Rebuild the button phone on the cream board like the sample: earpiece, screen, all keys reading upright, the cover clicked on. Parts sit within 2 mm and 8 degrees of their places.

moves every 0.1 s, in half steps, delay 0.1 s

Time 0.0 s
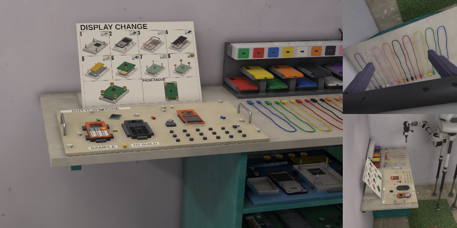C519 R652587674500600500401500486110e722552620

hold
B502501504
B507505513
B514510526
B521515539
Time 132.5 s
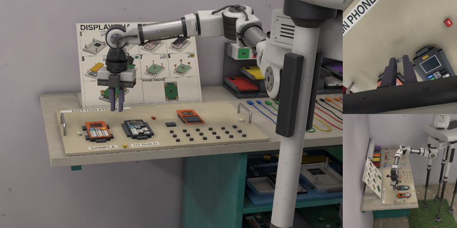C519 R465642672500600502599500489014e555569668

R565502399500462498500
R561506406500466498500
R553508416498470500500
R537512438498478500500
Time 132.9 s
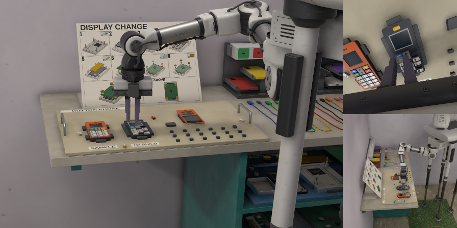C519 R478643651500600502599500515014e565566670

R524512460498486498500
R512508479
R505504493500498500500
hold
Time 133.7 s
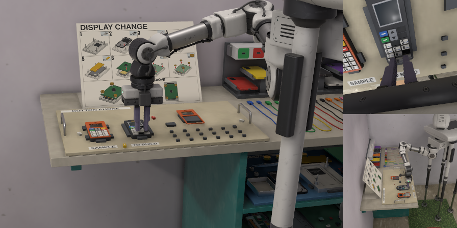C519 R484645641500600501597500526014e568566670

R500508500
R500504500
hold
hold
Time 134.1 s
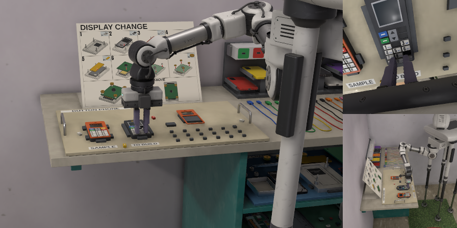C519 R484647641500600501597500526014e567567670

R500500500500500500510
R500500500500500500507
hold
hold
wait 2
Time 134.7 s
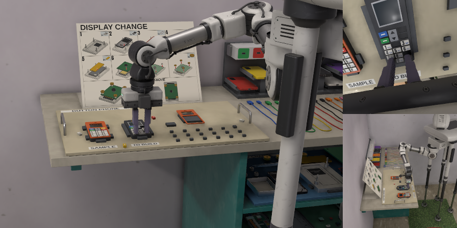C519 R484647641500600501597500526021e567567670

R500490500
R503480503500502500500
R504476519500518500500
R507478539500540500500
R511482567500568500500
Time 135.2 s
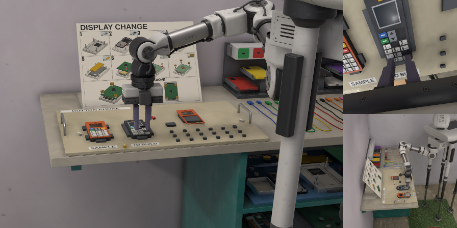C519 R485644643500600502598500521021e569565670

R517488591500592500500
R520494604500606500500e537494500
R521498610500610500500
R520504604500606500500
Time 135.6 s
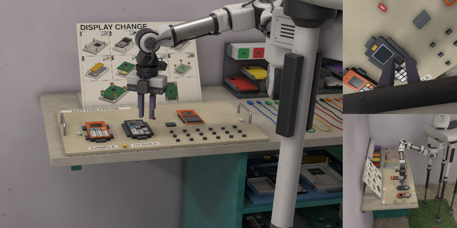C519 R488641660500600501592500461021e576563669

R517506593500594500500
R514506569500570500500
R510508543500544500500
R504504519502522500500
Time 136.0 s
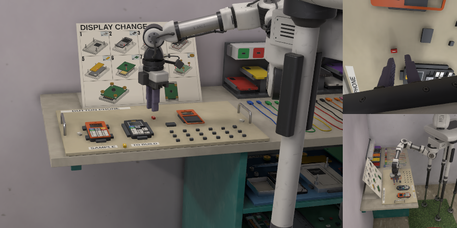C519 R492642680500600501545500411021e580562669

R501502506
hold
R498500500
R498502500
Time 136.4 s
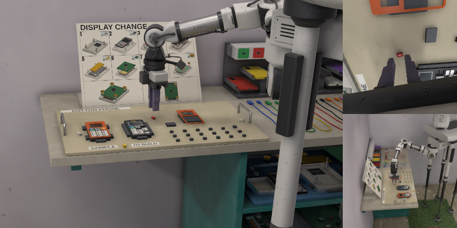C519 R492642682501600501539501408021e580562669

R500512500
R500524500
R500528500
R500526498
